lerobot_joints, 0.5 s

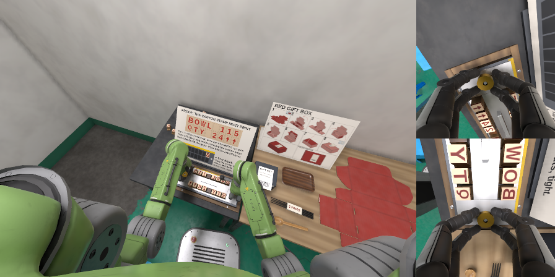R joints -21 -25 33 91 138 122 169, 356 -94 866, 0 0 -100, 98 -18 0, 19, tips 19 -18 146, 18 17 146, -18 18 147, -18 -17 146. L joints -3 -26 49 71 39 -115 -172, 414 182 865, 0 0 -100, 84 -55 0, 19, tips 18 18 147, 18 -17 146, -18 -17 147, -18 17 146. Torso joints 836. Base. Head 8 55. Camera 103 10 1672, 57 8 -82, 14 -99 0
{"right_j1.pos": -20.7, "right_j2.pos": -25.0, "right_j3.pos": 32.6, "right_j4.pos": 90.9, "right_j5.pos": 137.8, "right_j6.pos": 122.2, "right_j7.pos": 169.1, "right_grip.pos": 15, "right_thumb_x.pos": 18.7, "right_thumb_y.pos": -17.9, "right_thumb_z.pos": 146.2, "right_index_x.pos": 18.4, "right_index_y.pos": 17.1, "right_index_z.pos": 146.3, "right_middle_x.pos": -18.4, "right_middle_y.pos": 17.6, "right_middle_z.pos": 146.5, "right_ring_x.pos": -18.4, "right_ring_y.pos": -17.5, "right_ring_z.pos": 146.5, "left_j1.pos": -2.5, "left_j2.pos": -25.9, "left_j3.pos": 49.4, "left_j4.pos": 70.6, "left_j5.pos": 38.5, "left_j6.pos": -115.5, "left_j7.pos": -172.4, "left_grip.pos": 15, "left_thumb_x.pos": 18.3, "left_thumb_y.pos": 17.8, "left_thumb_z.pos": 146.6, "left_index_x.pos": 18.4, "left_index_y.pos": -17.2, "left_index_z.pos": 146.4, "left_middle_x.pos": -18.4, "left_middle_y.pos": -17.0, "left_middle_z.pos": 146.6, "left_ring_x.pos": -18.4, "left_ring_y.pos": 17.2, "left_ring_z.pos": 146.2, "t1.pos": 836.1, "forward.pos": 0.0, "left.pos": 0.0, "turn_left.pos": 0.0, "pan.pos": 8.0, "tilt.pos": 54.9}

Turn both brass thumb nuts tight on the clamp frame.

{"right_j1.pos": -20.9, "right_j2.pos": -26.4, "right_j3.pos": 34.9, "right_j4.pos": 89.3, "right_j5.pos": 138.6, "right_j6.pos": 120.6, "right_j7.pos": 133.5, "right_grip.pos": 17, "right_thumb_x.pos": 18.7, "right_thumb_y.pos": -18.5, "right_thumb_z.pos": 146.2, "right_index_x.pos": 18.4, "right_index_y.pos": 19.3, "right_index_z.pos": 146.0, "right_middle_x.pos": -18.4, "right_middle_y.pos": 18.9, "right_middle_z.pos": 146.5, "right_ring_x.pos": -18.4, "right_ring_y.pos": -18.5, "right_ring_z.pos": 146.5, "left_j1.pos": -2.5, "left_j2.pos": -26.2, "left_j3.pos": 49.5, "left_j4.pos": 70.4, "left_j5.pos": 38.3, "left_j6.pos": -114.8, "left_j7.pos": -136.4, "left_grip.pos": 18, "left_thumb_x.pos": 18.3, "left_thumb_y.pos": 18.5, "left_thumb_z.pos": 146.7, "left_index_x.pos": 18.4, "left_index_y.pos": -18.4, "left_index_z.pos": 146.6, "left_middle_x.pos": -18.4, "left_middle_y.pos": -19.3, "left_middle_z.pos": 147.2, "left_ring_x.pos": -18.4, "left_ring_y.pos": 19.2, "left_ring_z.pos": 146.8, "t1.pos": 838.6, "forward.pos": 0.0, "left.pos": -0.1, "turn_left.pos": 0.0, "pan.pos": 8.0, "tilt.pos": 54.9}
